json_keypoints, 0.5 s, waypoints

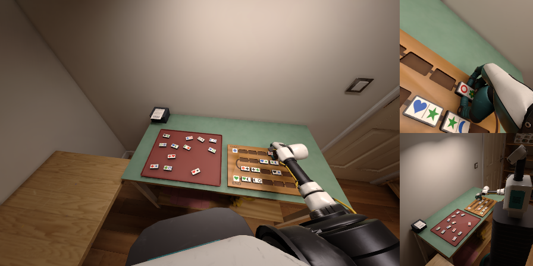R 414 -558 19, 1 1 -100, 94 -35 0, 13, tips 17 27 107, 18 66 108, 6 45 63, -10 43 55, -22 42 51. Base. Camera 67 -22 744, 65 -14 -75, -21 -98 0
{"arm": {"points": [412.5, -559.2, 138.7, 398.1, -551.7, 18.6, 429.2, -563.3, 18.7], "thumb": [17.3, 27.2, 106.6], "index": [17.7, 66.0, 107.6], "middle": [6.4, 44.6, 63.1], "ring": [-10.0, 42.6, 55.5], "little": [-22.1, 42.1, 50.8]}, "base": [0.0, 0.0, 0.000]}

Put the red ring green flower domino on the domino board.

{"arm": {"points": [415.1, -554.7, 154.9, 398.2, -546.4, 34.9, 433.6, -559.7, 34.9], "thumb": [16.7, 23.4, 106.5], "index": [17.1, 70.4, 107.6], "middle": [6.4, 44.6, 64.0], "ring": [-10.0, 42.2, 56.3], "little": [-21.7, 42.1, 50.8]}, "base": [-0.1, -0.1, 0.000]}
